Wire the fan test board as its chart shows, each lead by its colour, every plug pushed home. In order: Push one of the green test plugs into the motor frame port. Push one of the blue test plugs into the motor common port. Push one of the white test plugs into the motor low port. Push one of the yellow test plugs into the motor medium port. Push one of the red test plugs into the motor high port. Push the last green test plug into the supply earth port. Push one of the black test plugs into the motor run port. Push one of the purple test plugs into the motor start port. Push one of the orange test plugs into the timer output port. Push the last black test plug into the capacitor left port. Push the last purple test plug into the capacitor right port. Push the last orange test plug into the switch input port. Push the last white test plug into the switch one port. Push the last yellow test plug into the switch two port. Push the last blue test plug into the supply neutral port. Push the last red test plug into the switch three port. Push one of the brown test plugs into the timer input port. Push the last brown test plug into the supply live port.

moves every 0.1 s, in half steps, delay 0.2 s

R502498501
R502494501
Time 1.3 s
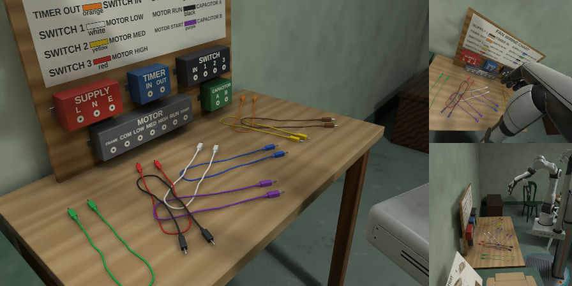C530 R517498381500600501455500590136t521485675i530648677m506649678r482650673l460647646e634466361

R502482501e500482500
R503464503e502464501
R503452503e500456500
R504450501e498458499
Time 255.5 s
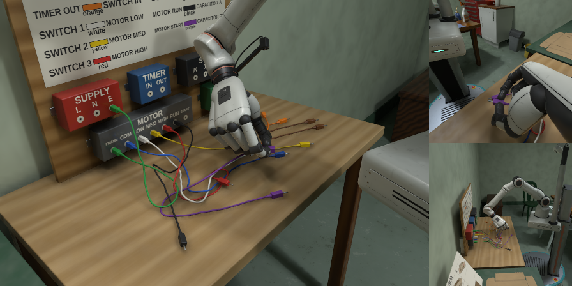C530 R528605425553583485469503405000t525552654i526579657m509564589r486561579l469559572e560485421

R495484513501536496500t503519490
R494486513501536496500
R493488514501536496500
R492490516501536496500
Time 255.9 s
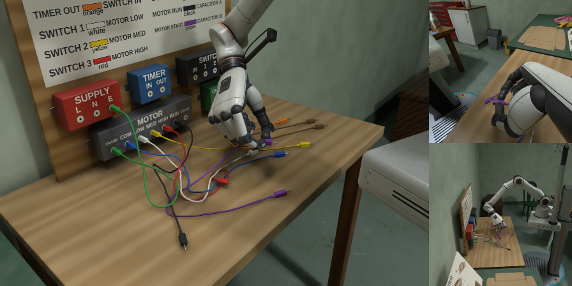C530 R526602427551581471444506417000t525552654i528579657m509564589r486561579l469559572e565482424

R493492519499536496500
R492492518499534496500
R492494518501536496500
R492494518501536496500
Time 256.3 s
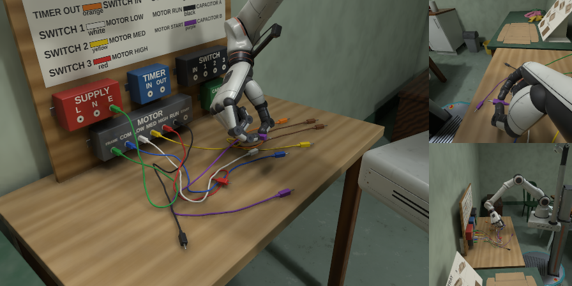C530 R523600430545579458425509435000t525552654i528579657m509564589r486561579l469559572e570481427

R492494518501536496500
R491492520501536496500
R491494520499536496500
R489494519499536496500
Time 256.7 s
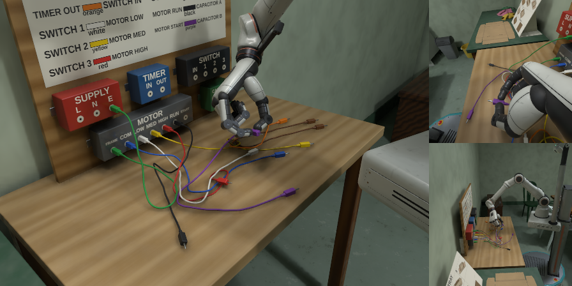C530 R520599433536577447410512458000t525552654i528579657m509564589r486561579l469559572e574478428

R489496519501534496500
R489496519501536496500
R489496519501536496500
R489496519501536496500
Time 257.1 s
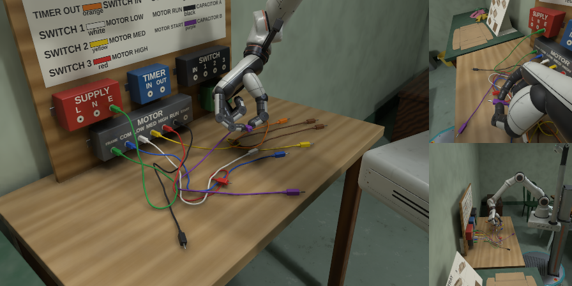C530 R516599438522575438402517486000t525552654i528579657m509564589r486561579l469559572e578476428

R489496519500536494500
R488496521500536494500
R488498521501536496500
R488498521501536496500
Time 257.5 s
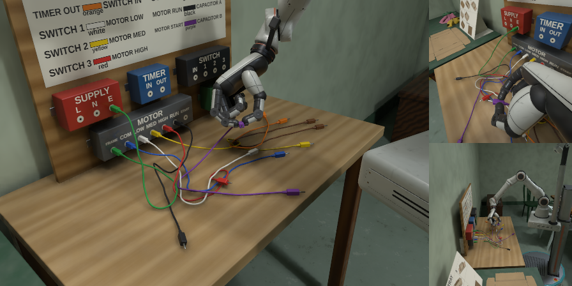C530 R513598442510574434403521510000t525552654i528579657m509564589r486561579l469559572e582473427

R487498519500536494500
R487496519500534494500
R487498519501536496500t504519490
R487500521501536496500
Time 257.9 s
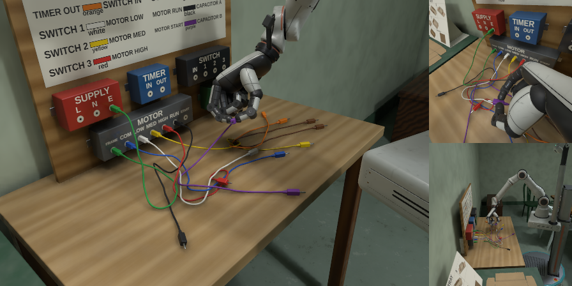C530 R508598446495573432410526535000t525552654i528579657m509564589r486561579l469559572e584470424

R487498521500536494500
R487498521500536494500
R487498519502536494500
R488500517502536494500
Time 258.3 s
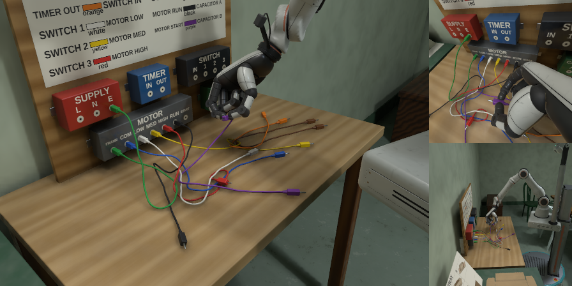C530 R504598452480573435424530558000t526552654i528579657m509564589r486561579l469559572e585467421

R485500518501536496500
R487500519501534496500
R488500517500536494500
R485500518500536494500
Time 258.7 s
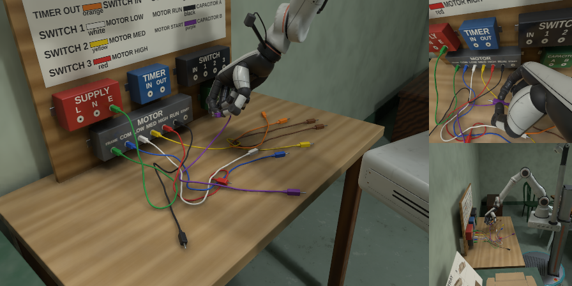C530 R499599457464574443446533577000t526552654i528579657m509564589r486561579l469559572e585464417

R486500516501536496500
R488502517501536496500
R488500517502536494500
R486500516502536494500
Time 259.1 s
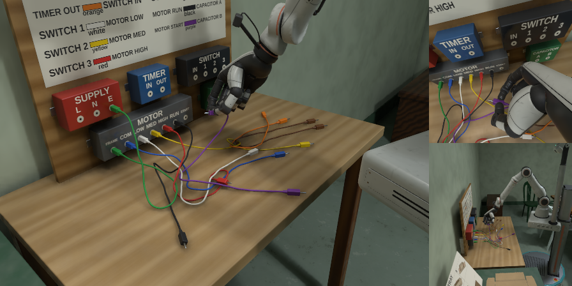C530 R496600461454575453467535588000t526552654i528579657m509564589r486561579l469559572e584463414

R486500516501536496500
R488502515501536496500
R488502515501536496500
R489502513503536497500
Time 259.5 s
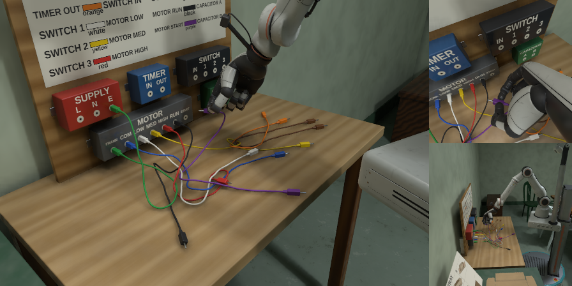C530 R492600466445577467493535593000t526552654i528579657m509564589r486561579l469559572e581462410

R488502515503536497500
R489502513503536499500
R492502512501536498500
R491504514503536499500
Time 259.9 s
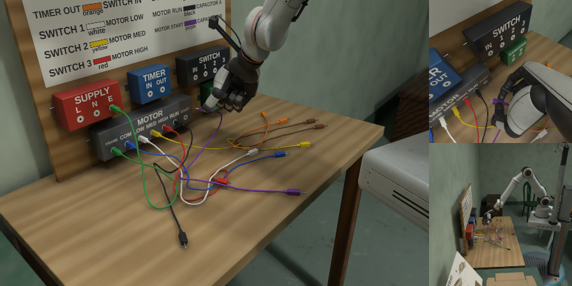C530 R489601471440578484519534592000t526552654i528579657m509564589r486561579l469559572e577463408

R492506512503536497500
R490504511503536499500
R490502509504534499500
R492504510504534499500
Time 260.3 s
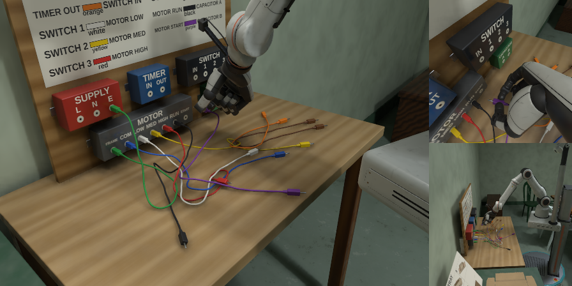C530 R486603475438579504547533582000t526552654i528579657m509564589r486561579l469559572e571466406

R493504508503530499500t505519490
R493506508503526499500
R490522511502516501500
R487540514
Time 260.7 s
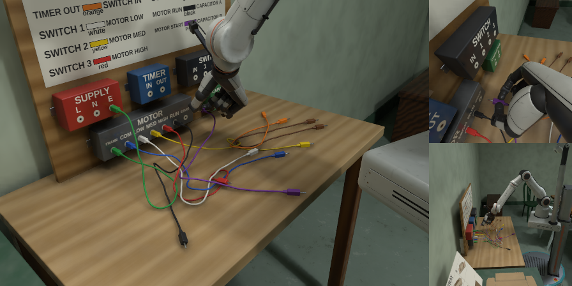C530 R485604478441579518563531572000t528552654i528579656m509564589r486561579l469559572e565470405

R487544514
R490534509
R494522504
R499512504
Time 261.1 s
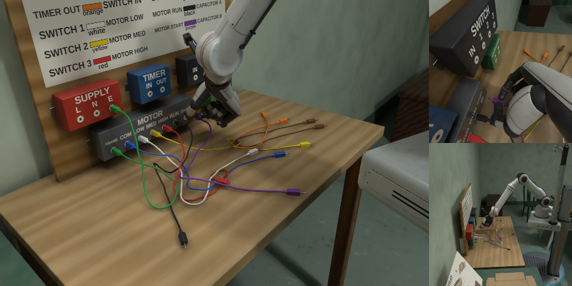C530 R481613481441579519564531570000t528552654i528579656m509564589r486561579l469559572e559477409

R499506502t502518491i502483489
Rt501514493i501486492m500500498r499501498l500501499
Rt501509496i500491495m500501498
Rt501508497i501492496m500500499
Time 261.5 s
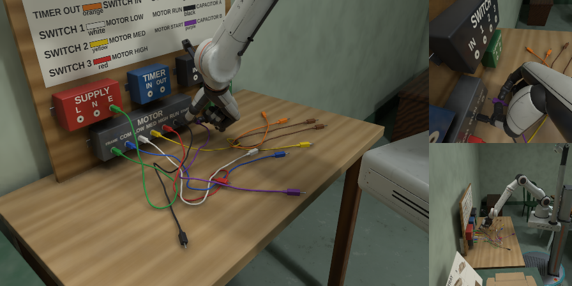C530 R481615482441579519564531570000t528552654i527579656m509564589r486562579l469559572e558478409

hold
Rr500500501l501499501
R502496501497494497500
R499494504494488492500
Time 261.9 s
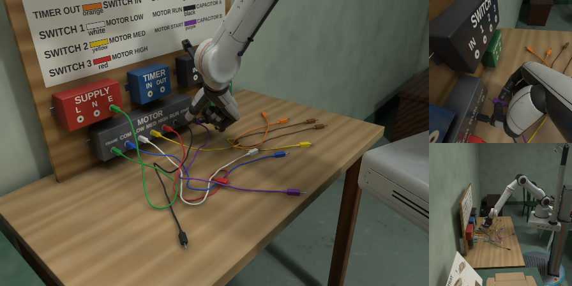C530 R481615482441579519564531570000t528551655i526579656m509564588r485562578l468560571e558478409

R496492505493486491500t501510495i502491495m500500501
R496492505492488493500t500509496i501492496
R496494507495492496500
R494496506
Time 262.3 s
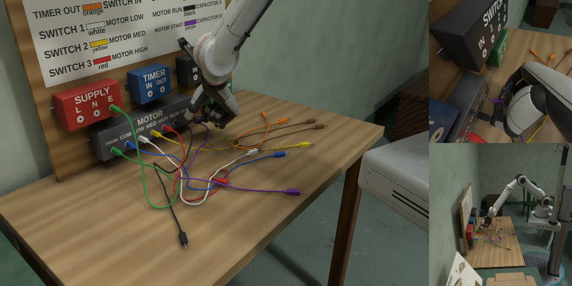C530 R480614482445583509559531575000t528551655i526579656m509564589r485562579l468559572e559478411

R494498506
R496498505
R499500504
R499500502502500501500
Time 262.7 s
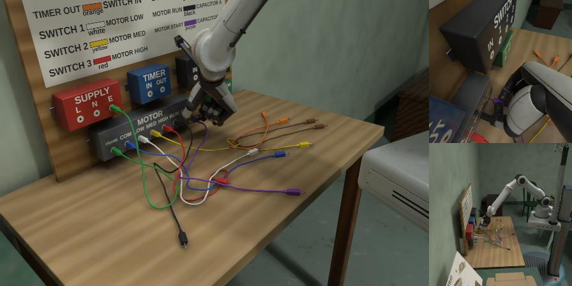C530 R478614484445583509558531575000t527551655i526579656m509564589r485562579l468559572e559479412

R502502501
R503502499
R502502501
R502502501
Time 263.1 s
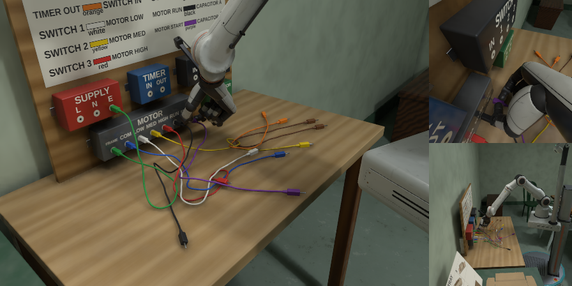C530 R478615484445583509558530575000t527551654i526579656m509564589r485562579l468559572e559480412

hold
R500498500
R497494501
R497490501t501510495i502491495
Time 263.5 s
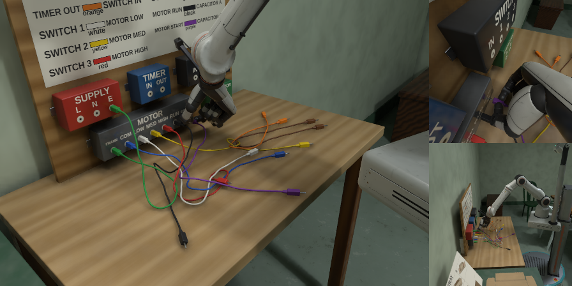C530 R478615484445583509558530575000t527551654i526579656m509564589r485562579l468559572e558480412

Rt501512494i502489494
Rt501514493i503487493
Rt501516492i503485491
Rt501518491i503483490
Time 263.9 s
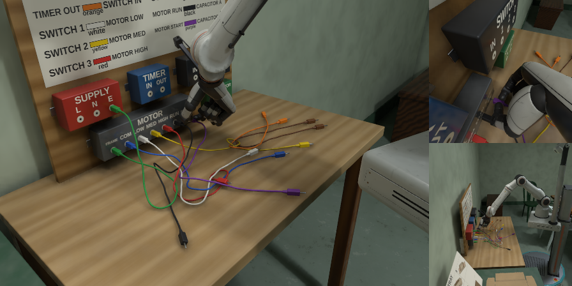C530 R478615484445583509558530575000t527552654i526579656m509564589r485562579l468559572e558480412

Rt502520490i504481489
hold
Ri500480487
Ri504481488
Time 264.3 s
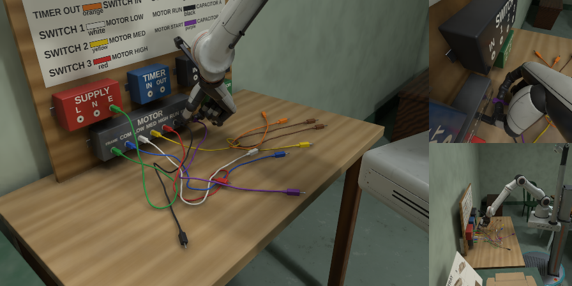C530 R478614484445583509558530575000t526552654i526580657m509564589r485562579l468559572e558480412

hold
hold
hold
hold
